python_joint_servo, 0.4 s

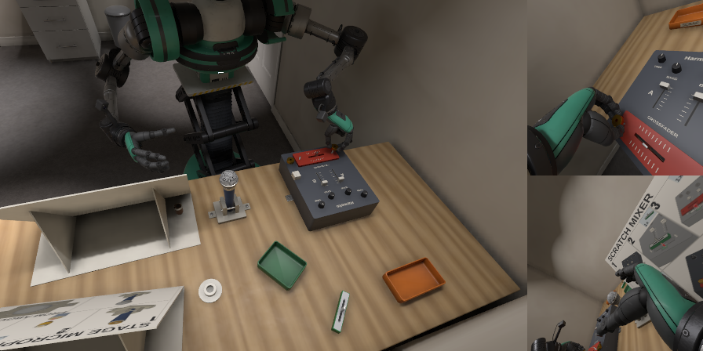R joints -37 26 32 127 141 -32 -4, 393 -299 213, 45 88 16, 89 -46 0, 96, tips 15 -12 123, 21 106 124, 4 106 125, -13 107 122, -28 104 102. L joints 84 50 -84 112 45 -103 112, 516 222 116, 1 -1 -100, -59 -81 0, 17, tips 15 -30 124, 24 -62 125, 6 -62 125, -10 -42 56, -22 -42 51. Torso joints 220. Base. Camera 983 -368 744, -54 36 -76, 48 88 8
right.servo_j([-0.642, 0.455, 0.560, 2.222, 2.469, -0.562, -0.063])
right.gripper.move(0.096)
right.move_thumb(0.015, -0.012, 0.123)
right.move_index(0.021, 0.106, 0.124)
right.move_middle(0.004, 0.106, 0.125)
right.move_ring(-0.013, 0.107, 0.122)
right.move_little(-0.028, 0.104, 0.102)
left.servo_j([1.470, 0.864, -1.472, 1.950, 0.784, -1.801, 1.961])
left.gripper.move(0.017)
left.move_thumb(0.015, -0.030, 0.124)
left.move_index(0.024, -0.062, 0.125)
left.move_middle(0.006, -0.062, 0.125)
left.move_ring(-0.010, -0.042, 0.056)
left.move_little(-0.022, -0.042, 0.051)
torso.move(0.220)
base.move(0.000, 0.000, 0.000)

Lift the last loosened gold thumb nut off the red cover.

left.servo_j([1.460, 1.128, -1.469, 2.084, 0.760, -1.350, 1.403])
left.gripper.move(0.002)
left.move_thumb(0.016, -0.045, 0.119)
left.move_index(0.023, -0.054, 0.123)
left.move_middle(0.006, -0.055, 0.122)
left.move_ring(-0.011, -0.042, 0.057)
